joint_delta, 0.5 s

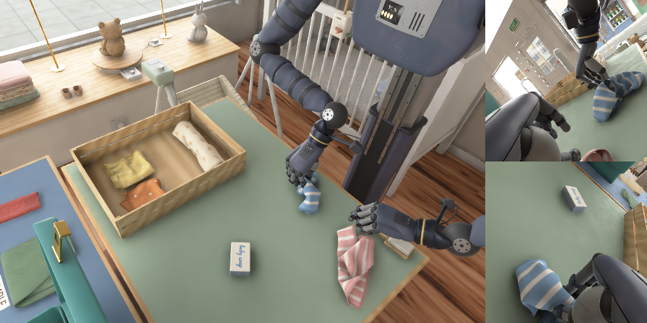R joints 22 25 -88 109 -7 -86 92, 301 -31 845, -12 1 -99, 99 -7 -12, 2, tips 15 34 126, 21 50 126, 4 52 126, -12 47 121, -28 49 109. L joints 10 62 -69 97 2 29 28, 318 170 882, 22 -52 -83, -31 77 -56, 14, tips 15 -26 124, 15 -68 125, 6 -43 74, -10 -40 66, -21 -39 59. Torso joints 877. Base. Camera 872 328 1604, -46 -51 -72, -76 65 3

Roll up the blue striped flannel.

R498484533469607515468498t501516495i499494497m500496498r500500500l500500500 L500500500500500500500501t500500500i500500500m500500500r500500500l500500500 B500500500
